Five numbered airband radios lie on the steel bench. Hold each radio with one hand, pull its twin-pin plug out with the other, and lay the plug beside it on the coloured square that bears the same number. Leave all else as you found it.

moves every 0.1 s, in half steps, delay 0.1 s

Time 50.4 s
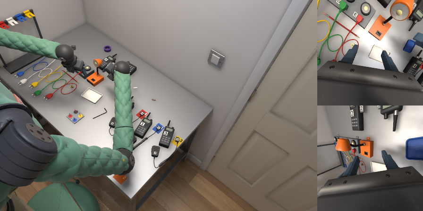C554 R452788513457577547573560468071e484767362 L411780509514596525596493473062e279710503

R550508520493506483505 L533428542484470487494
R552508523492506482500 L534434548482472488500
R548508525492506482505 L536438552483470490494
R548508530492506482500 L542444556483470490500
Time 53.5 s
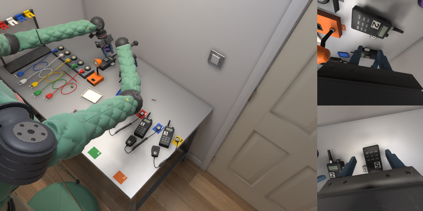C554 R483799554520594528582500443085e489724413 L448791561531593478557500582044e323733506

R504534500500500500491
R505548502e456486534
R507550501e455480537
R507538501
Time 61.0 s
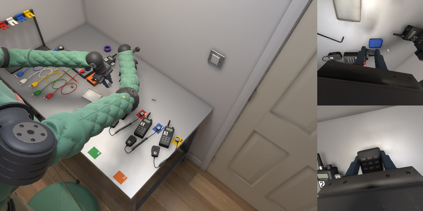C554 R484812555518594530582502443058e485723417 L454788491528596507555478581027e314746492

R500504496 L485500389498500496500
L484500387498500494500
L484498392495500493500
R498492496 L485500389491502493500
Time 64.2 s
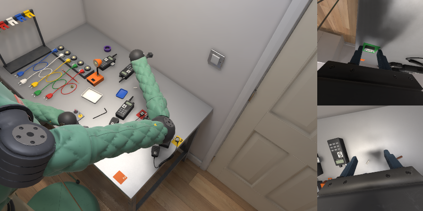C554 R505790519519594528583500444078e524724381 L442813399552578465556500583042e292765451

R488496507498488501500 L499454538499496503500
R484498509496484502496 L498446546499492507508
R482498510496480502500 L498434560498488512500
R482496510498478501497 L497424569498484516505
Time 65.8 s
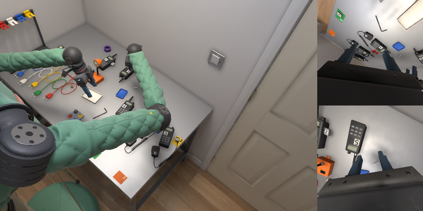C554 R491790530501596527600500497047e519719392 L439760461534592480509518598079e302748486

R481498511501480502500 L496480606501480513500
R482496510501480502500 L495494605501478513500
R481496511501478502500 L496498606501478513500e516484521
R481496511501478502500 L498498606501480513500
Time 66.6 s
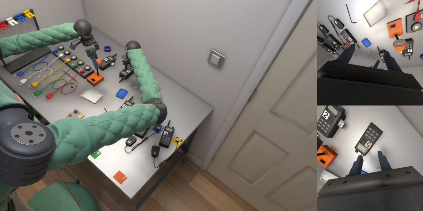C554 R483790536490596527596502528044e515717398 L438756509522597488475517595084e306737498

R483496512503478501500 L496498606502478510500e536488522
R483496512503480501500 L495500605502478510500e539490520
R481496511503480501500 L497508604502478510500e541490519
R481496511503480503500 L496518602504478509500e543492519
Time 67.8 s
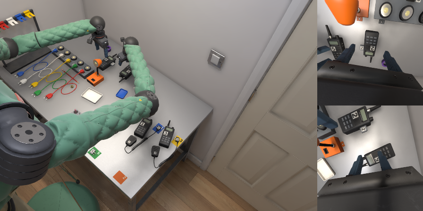C554 R471791545475593525573501569044e506716407 L436788559502600498430503572084e322738501

R491496504503490501500 L501536497503492503500
R494494502 L498522496501496502500
R499496498 L498506496500498500500
hold
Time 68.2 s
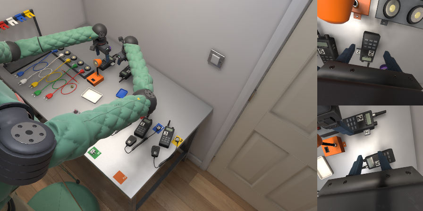C554 R468791547472593525567500574044e504716409 L436798560500600500426500567084e324740500

R500496496500498500500
hold
R499496498
hold
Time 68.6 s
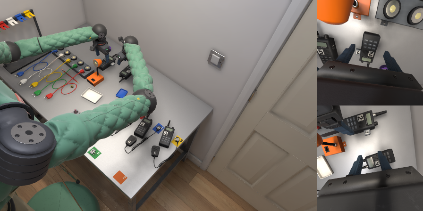C554 R468791547472593525566500575044e504716409 L436798559500600500426500567084e324741499

hold
hold
L500494496
hold
hold
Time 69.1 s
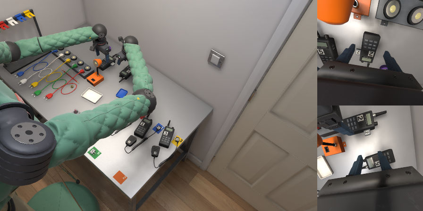C554 R468791547472593525566500575044e504716409 L436798559500600500426500567084e324741499

hold
L498516496500500500495
L498536496500500500492
L500552496
L500554496502500499500
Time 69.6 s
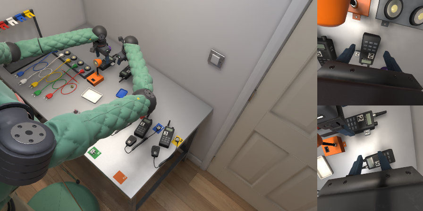C554 R468791547472593525566500575044e504716409 L436804559500600499426500567076e325742498

L500544496
L498528496e524514490
L499512498
L498502496
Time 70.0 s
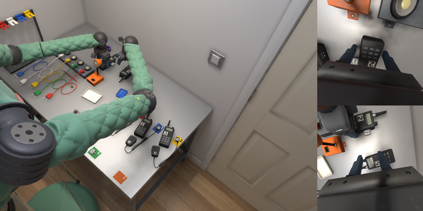C554 R468791547472593525566500575044e504716409 L436813559500600500426500567076e326745496

hold
L499496498500500500471
L501496497
hold
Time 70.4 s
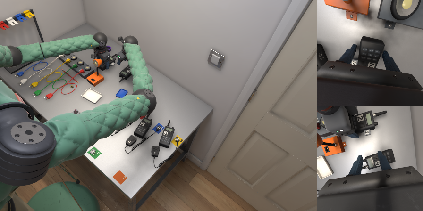C554 R468791547472593525566500575044e504716409 L436813559500600500426500567076e326745496

hold
hold
hold
L499494498
R493496503 L499492498498500496500
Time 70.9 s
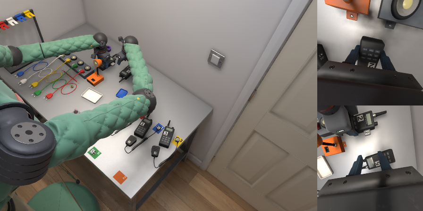C554 R468791547472593525566500575044e504716409 L436813559500600500426500567057e326745496

R484498509 L497488499494500492500
R469498520 L499484498487500484500
R461500530 L501480497479500476500
R454500535 L501480497475500472500
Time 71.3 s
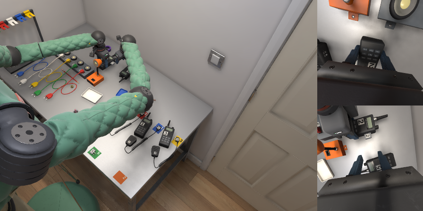C554 R464791551472593525566500575044e500716412 L436811559508599492426511567057e324745495

R454500535 L501480497475498472500
R461498530 L500480496477498471500
R466498523 L502478495477500471500e515516489
R476498515502502499500 L503478497477500471500
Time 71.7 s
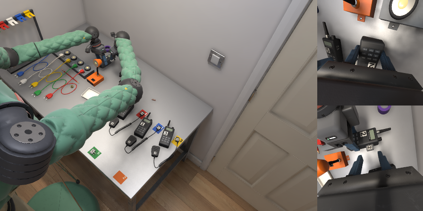C554 R455792559472593524566501575044e489714420 L436808559529592474431539561057e321746493

R483496512 L502480495475500472500
R490496507 L501482497479500476500
R492496501 L499484498486500482500
R497496497 L499488498492500491500
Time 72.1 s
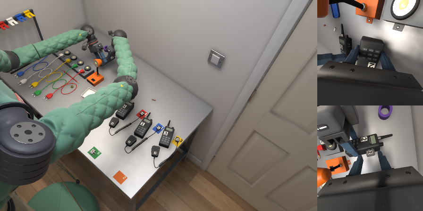C554 R451793562472593525567500574044e484713424 L436805558545579459441561553057e322749491

hold
hold
hold
R497506499
R493516503
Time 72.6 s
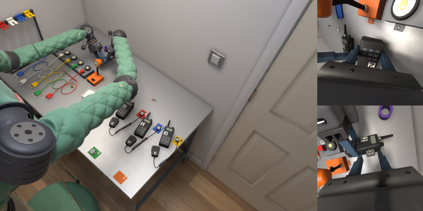C554 R451793562472593525567500574044e483713424 L436804558547577457443564551057e322750490

R490518502
R494514501 L499494498
hold
hold
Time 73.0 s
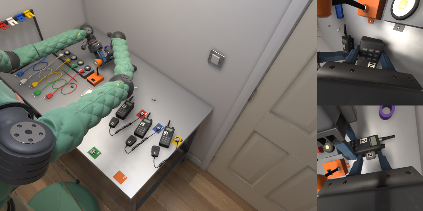C554 R450797563472593525567500574044e478714426 L436805559547577457443564551057e322750490

R502494495500498500472
hold
L499494498501500497500
hold
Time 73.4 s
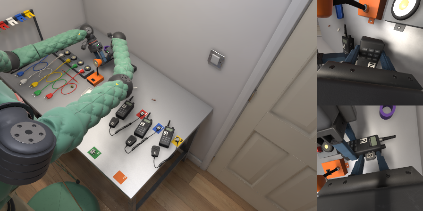C554 R450798563472593525566500575028e478713426 L436804558547577457443564551057e322750490

hold
R503490492501502497500
R506488489500504496500
R510484487 L499496498
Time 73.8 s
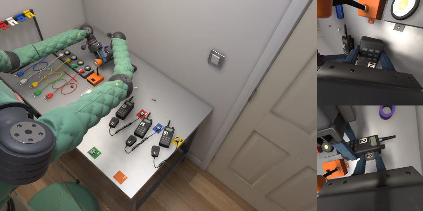C554 R450797563473593525567499574027e479713426 L436804558548576457444564552057e322750490

R513482486498504496500 L497498499501496502500
R514478483
R516476482498502496500
R517478484
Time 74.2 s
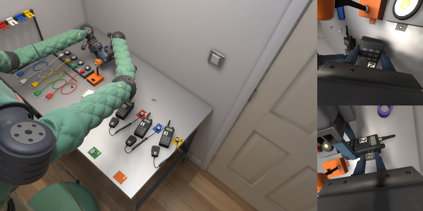C554 R451796562475593526568498573027e482713424 L437804558548576457445565553058e322750490

R512484488
L499494498
hold
hold
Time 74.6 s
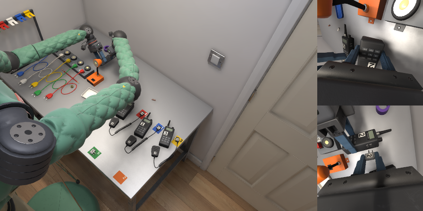C554 R454793560476594525569498573027e487713422 L436804558548577457443564551057e322750490

hold
R503496477503500497500 L499500498508500508500
R510496452501502493500 L499504498513500516500
R518496425502502488500e550520459 L500504496519500520500
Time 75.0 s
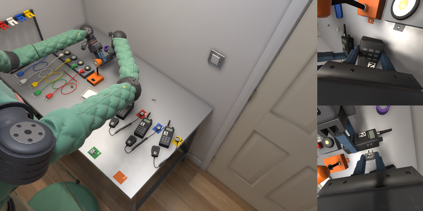C554 R454793558477594526569497573027e489713421 L436805559546579459441562552057e322749490

R519498403500502485500 L500504496523500523500
R520500391502502484500 L499506498524500525500e523492514
R520500391502500484500 L500506500525500526500
R519502394500500485500 L499508498522500525500
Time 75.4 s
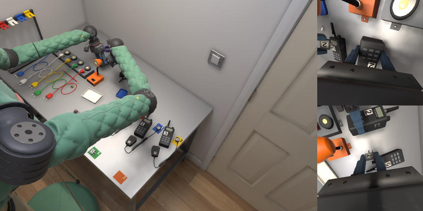C554 R458793539488595528569488571027e507716406 L436807558531591472432542560057e321747493

R519502394498502486500 L497506499522500525500
R521502388500502485500 L497506499524500525500
R522500390501502487500 L497504499524500525500
R520500391500502489500 L497504499520500522500
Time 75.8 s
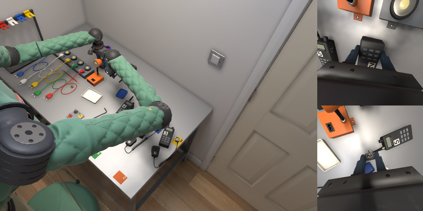C554 R462794517499596529568479570027e522717391 L436810559513598489426517565057e323745495

R519500392500500491500 L500502500516500517500
R520502389500500491500 L499504498508500509500
R519502392501500493500 L498508496502500504520
R518502390502500495500
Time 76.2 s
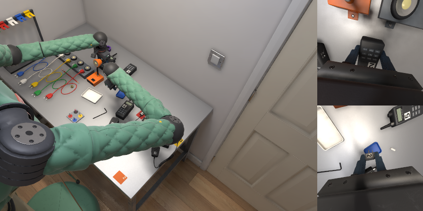C554 R466794493507595530567473569027e533717374 L436812559500600500425500566057e325744497

R519500392502500495500
R519502392501500497500
R517502393 L499496498
R517502393502500504500 L499486498
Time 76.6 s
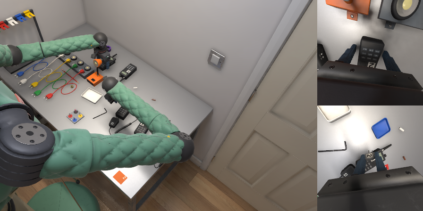C554 R471795467510594532566470569027e543718350 L436813559500600500425500566077e326744497

R516502395 L501470497
R515500393502498506500 L501450497
R514500391503498507500e527482397 L499438498e508492509
R513502390504498509500e523478392 L499446498
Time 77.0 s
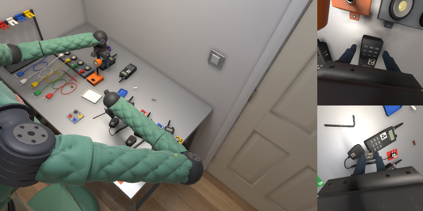C554 R474796444506594534566471569027e549716327 L436805559500600500425500566077e324742498

R514502391503498512500e518476390 L501464497
R514502391504496514500e515470384 L500478500
R514502391503496516500e512464382 L499490498
R512500392503496518500e506458382
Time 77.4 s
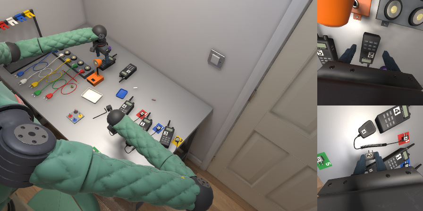C554 R476796424499593536567474569027e552712308 L436799559500600500425500566077e324741499

R512500392503496518500e502450384
R511502390504496520500e498444385
R511500395504496520500e495440393
R511500390503496523500e491434393
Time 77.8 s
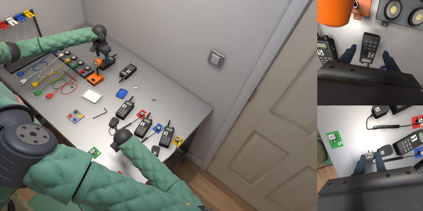C554 R479797401485591538568481571027e552701282 L436799559500600500425500566077e324741499

R510502393504496524500e487432403
R509510394504496524500e487432414
R510518398506496524500
R507534416505494522500
